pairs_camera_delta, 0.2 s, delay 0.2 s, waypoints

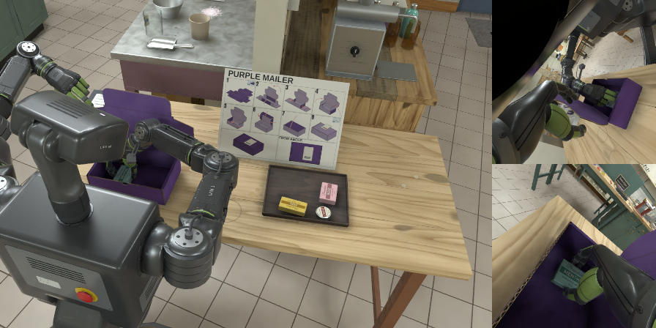R -401 33 1406, -4 71 70, -98 -16 10, 46, tips 15 15 124, 23 75 125, 6 75 125, -10 43 56, -22 42 51. L -506 -180 1346, 51 62 60, -63 -20 75, 55, tips 15 -12 124, 24 -82 125, 7 -82 125, -10 -40 67, -21 -39 59. Base. Camera 1051, 5 -71 -70

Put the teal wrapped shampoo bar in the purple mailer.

R: position x=+0 y=+0 z=+0 grip=+11 thumb thumb_x=+0 thumb_y=-8 thumb_z=+0 index index_x=+0 index_y=+8 index_z=+0 middle middle_x=+0 middle_y=+8 middle_z=+1 ring ring_x=+0 ring_y=-1 ring_z=+0 little little_x=+1 little_y=-1 little_z=+1 | L: position x=-1 y=+0 z=+0 rotation rx=-0.1 ry=-0.8 rz=+0.3 grip=-1 thumb thumb_x=+0 thumb_y=+0 thumb_z=+0 index index_x=+0 index_y=+1 index_z=+0 middle middle_x=+0 middle_y=+0 middle_z=+1 ring ring_x=+0 ring_y=+0 ring_z=+1 little little_x=+0 little_y=+0 little_z=+0 | base forward=+0 left=+0 turn_left=+0.0
